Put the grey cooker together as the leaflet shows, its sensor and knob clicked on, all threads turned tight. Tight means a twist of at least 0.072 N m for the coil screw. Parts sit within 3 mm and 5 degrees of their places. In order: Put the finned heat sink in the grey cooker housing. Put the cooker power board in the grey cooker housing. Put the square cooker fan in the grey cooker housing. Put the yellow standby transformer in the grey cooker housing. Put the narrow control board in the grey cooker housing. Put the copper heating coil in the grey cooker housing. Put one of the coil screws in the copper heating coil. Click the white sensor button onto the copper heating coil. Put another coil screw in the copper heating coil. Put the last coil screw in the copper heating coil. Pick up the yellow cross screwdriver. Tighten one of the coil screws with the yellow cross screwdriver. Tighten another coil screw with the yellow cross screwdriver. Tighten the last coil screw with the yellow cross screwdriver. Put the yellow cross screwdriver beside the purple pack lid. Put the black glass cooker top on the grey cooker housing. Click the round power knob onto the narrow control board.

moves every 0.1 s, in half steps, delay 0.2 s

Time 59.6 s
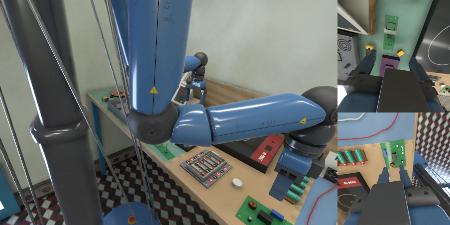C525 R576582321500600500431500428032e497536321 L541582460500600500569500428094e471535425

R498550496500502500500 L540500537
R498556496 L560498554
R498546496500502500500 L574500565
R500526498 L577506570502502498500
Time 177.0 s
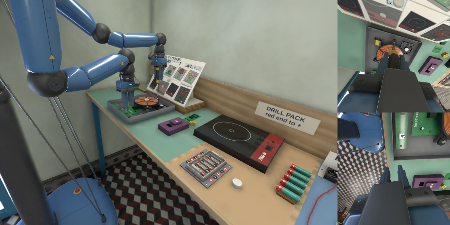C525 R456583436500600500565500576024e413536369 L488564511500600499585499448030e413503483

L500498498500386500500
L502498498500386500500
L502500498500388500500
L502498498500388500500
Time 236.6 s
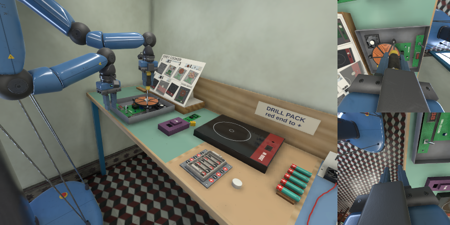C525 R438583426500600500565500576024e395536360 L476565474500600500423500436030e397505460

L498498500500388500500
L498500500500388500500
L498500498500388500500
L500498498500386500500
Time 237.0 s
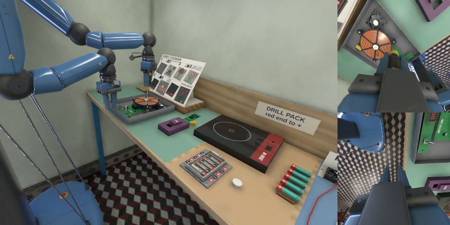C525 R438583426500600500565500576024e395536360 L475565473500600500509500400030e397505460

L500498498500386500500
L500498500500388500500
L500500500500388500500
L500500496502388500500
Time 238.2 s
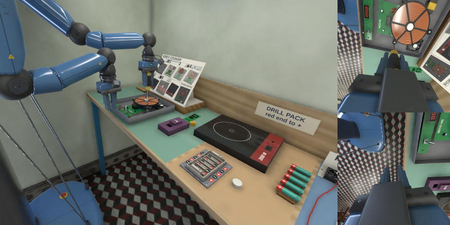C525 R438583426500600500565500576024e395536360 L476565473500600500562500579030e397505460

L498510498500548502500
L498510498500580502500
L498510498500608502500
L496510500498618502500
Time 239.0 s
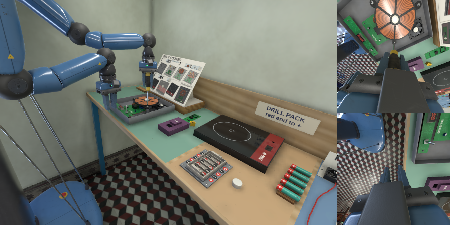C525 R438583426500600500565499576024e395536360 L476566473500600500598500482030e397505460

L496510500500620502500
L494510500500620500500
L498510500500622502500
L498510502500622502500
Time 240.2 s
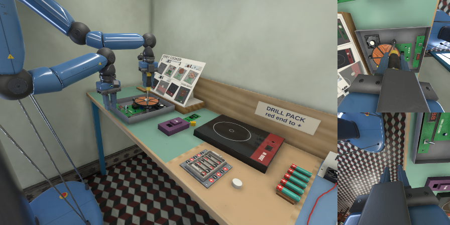C525 R438583426501600500565499576024e395536360 L476566473500600500401500485030e397504460

L498510500500614500500
L498510500500570500500
L496510500500526500500
hold
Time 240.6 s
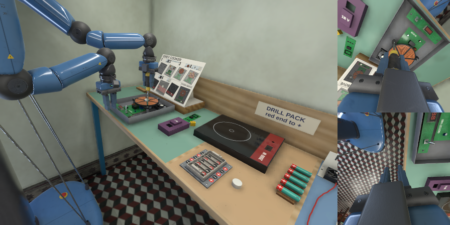C525 R438583426501600500565499576024e395536360 L476566473500600500417500556030e398504460

hold
L498502500
L500496500500492502500
L498494500500454502500
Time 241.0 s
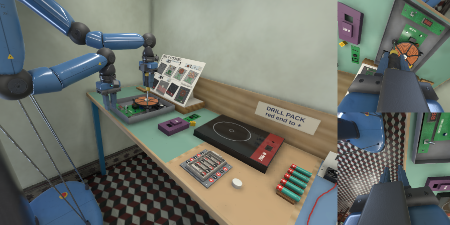C525 R438583426501600500565499576024e395536360 L476566473501600500418501558030e397505460

L498494502500412502500
L496496502500392500500
L498498500502388500500
L498498498502386500500
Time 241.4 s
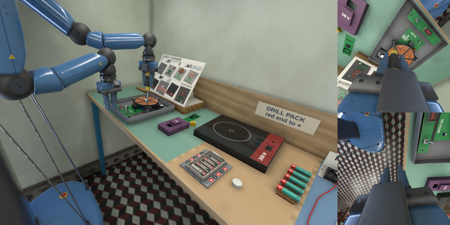C525 R438583426500600500565500576024e395536360 L476565473500600500401500516030e397505460

L498498500500386500500
L498500500500388500500
L498500500500388500500
L498500500500388500500
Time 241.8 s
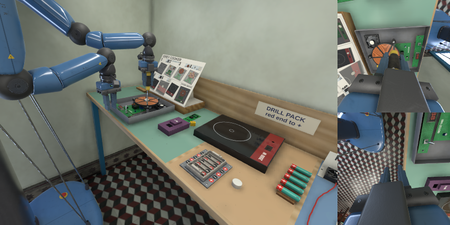C525 R438583426500600500565500576024e395536360 L475565473500600500423500436030e397505460

L498500500500386500500
L498500498500386500500
L498500498500388500500
L500500498500388500500
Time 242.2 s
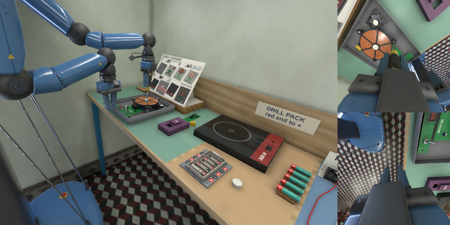C525 R438583426500600500565500576024e395536360 L475565473500600500499500400030e396505460

L500500498500388500500
L500500498500388500500
L500500498500388500500
L500500498500386500500
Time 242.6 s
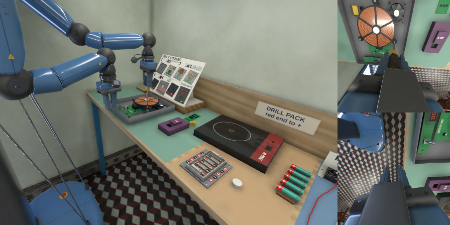C525 R438583426500600500565500576024e395536360 L475565473500600500574500433030e396505460

L502500498500386500500
L502500500500388500500
L502500500500388500500
L502500498502388500500
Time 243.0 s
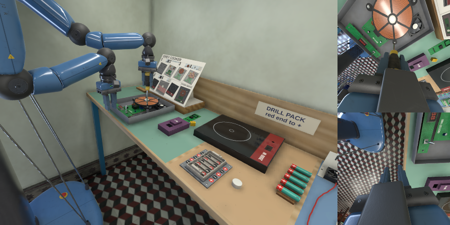C525 R438583426500600500565500576024e395536360 L475565473500600500599500512030e397505460

L502500498502394500500
L500504500500434498500
L498510500500480498500
L500512500500520500500
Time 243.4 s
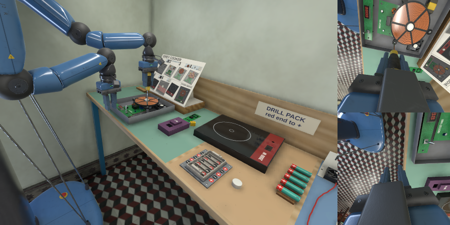C525 R438583426500600500565500576024e395536360 L476565472499600500561501579030e397505460

L500516500500550500500
L500516500500578500500
L498518502498600500500
L498518502498610500500
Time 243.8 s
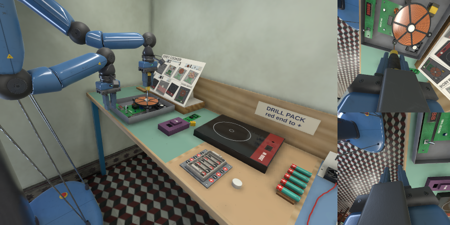C525 R437582426501600500565499576024e395536360 L476565472500600500577500564030e397504460

L498518502498612500500
L498518500500614500500
L498518502498614500500
L498518502498614500500
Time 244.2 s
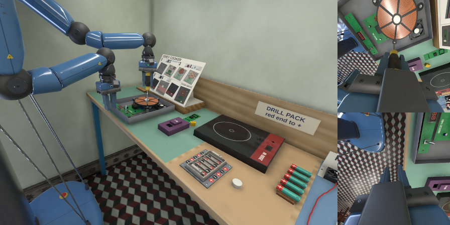C525 R437583426501600500565499576024e395536360 L475565473500600500598500479030e397505460

L498518500498614500500
L498518500498612500500
L500516500498612502500
L496514500500614502500
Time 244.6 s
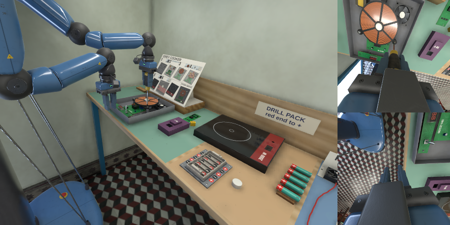C525 R438583426501600500565499576024e395536360 L475566473501600500549500413030e396505460

L498514500500614502500
L498514502498612502500
L498514502498612502500
L498514500500614502500
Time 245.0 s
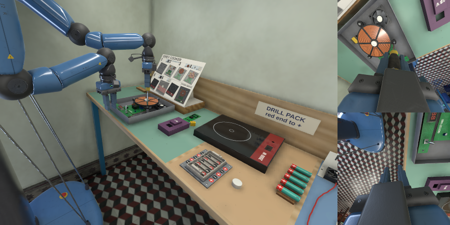C525 R438582426501600500565499576024e395536360 L476566473500600500478500402030e397505460

L498514500500614502500
L498514502498612502500
L498514502498604502500
L498514500500566502500
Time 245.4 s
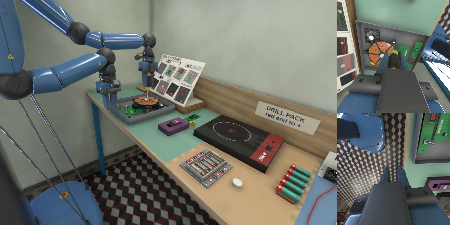C525 R438582426501600500565499576024e395536360 L476566473500600500413500451030e397504460

L496514500500526500500
hold
L498512500500502502500
hold
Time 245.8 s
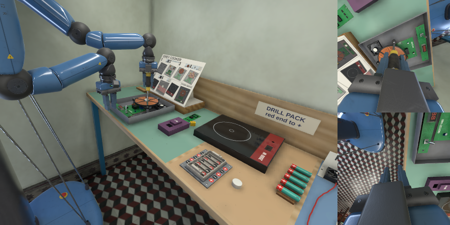C525 R438583426500600500565499576024e395536360 L476566473501600500401501488030e397505460

hold
L498512500500550502500
L498512500500598502500
L500512502498616502500
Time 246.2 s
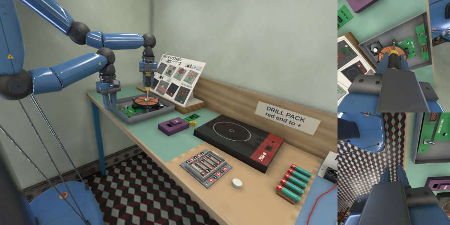C525 R438582426501600500565499576024e395536360 L476566473500600500400500493030e397504460

L500512502498610502500
L496512500500570500500
L496512500500528500500
hold
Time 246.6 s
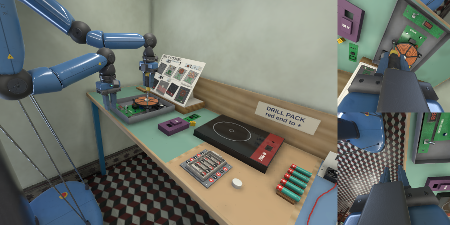C525 R438582426501600500565499576024e395536360 L476566473500600500423500564030e398504460

hold
L500512500500530502500
L500512500500552502500
L496512500500540500500
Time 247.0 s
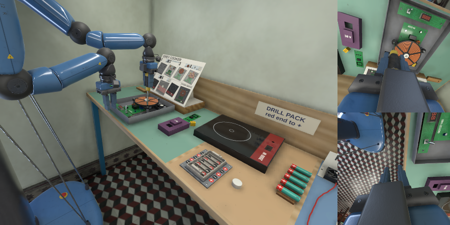C525 R438582426501600500565499576024e395536360 L476566473500600500429500570030e398504460

hold
L496508500500500500500
L498504500500490502500
L500496500
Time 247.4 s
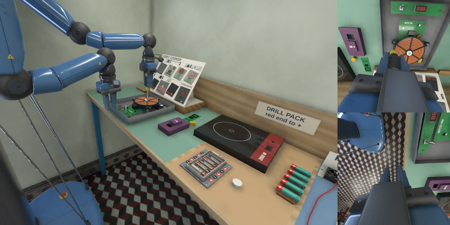C525 R438583426501600500565499576024e395536360 L476566473500600500444500583030e397505460

L500490500
L498490500
L498494500500500500500
hold
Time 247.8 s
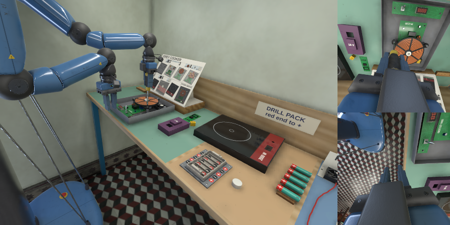C525 R438583426500600500565500576024e395536360 L476565473500600500441500581030e397504460

hold
hold
hold
hold
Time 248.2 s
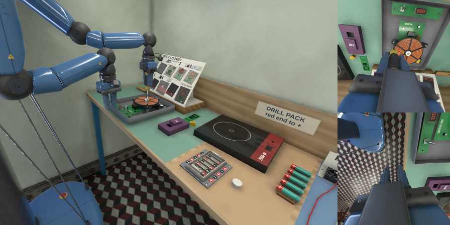C525 R438582426500600500565499576024e395536360 L476565473500600500441500580030e397504460

L502500500
hold
hold
hold
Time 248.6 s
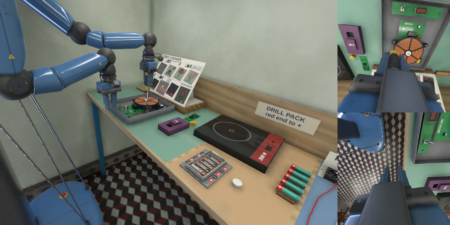C525 R438583426500600500565500576024e395536360 L476565473499600500441500581030e398504460

L498492502500474500500
L496484506500444500500
L489484511500422500500
L483488517500406500500
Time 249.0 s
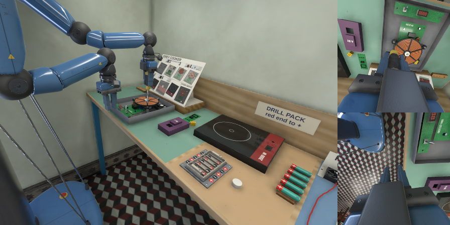C525 R438583426500600500565500576024e395536360 L476563474500600500421500561030e397504460

L477494520500398500500
L477496520502396500500
L477498520502396500500
L476500524500396500500
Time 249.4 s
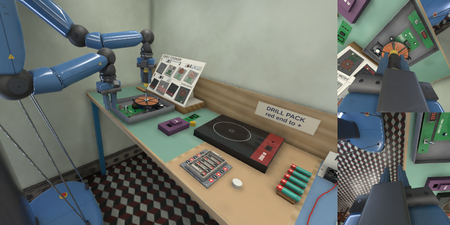C525 R438583426500600500565500576024e395536360 L472562478500600500400500498030e393508462

L476500524500396500500
L476500524500398500500
L476500524500398500500
L476500522500396500500
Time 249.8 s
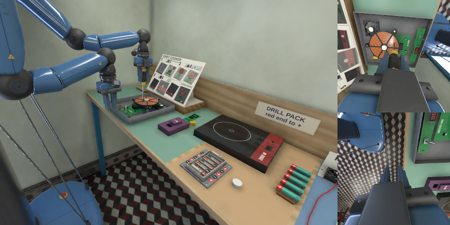C525 R438583426500600500565500576024e395536360 L466562484500600500438500422030e389512464

L478498523500396500500
L480500523500396502500
L478498523500396500500
L478498523500398500500
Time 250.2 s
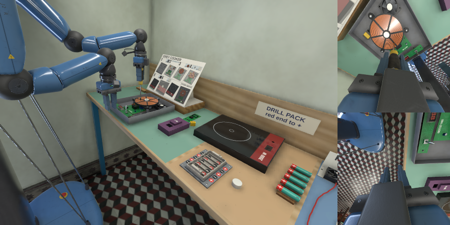C525 R438583426500600500565500576024e395536360 L461562489500600500512500401030e386514466

L478500523500398500500
L478500523500396500500
L478498523500396500500
L478498523500396500500
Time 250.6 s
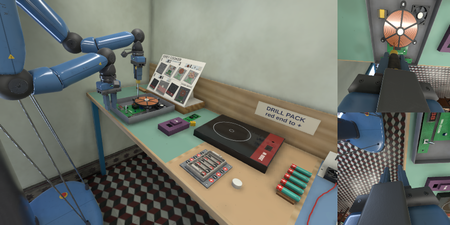C525 R438583426500600500565500576024e395536360 L456562494500600500579500438030e383516467

L481500519502396500500
L483500517502398500500
L487498515500398500500
L489498513500396500500
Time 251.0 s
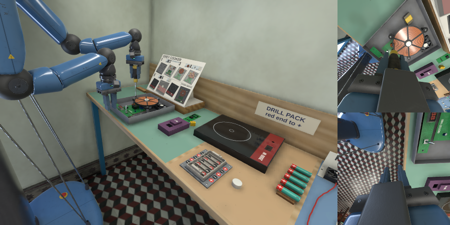C525 R438583426500600500565500576024e395536360 L452562498500600500599500512030e380518469

L491500511500396500500
L493500510500396500500
L491500507500396498500
L492498505502400498500
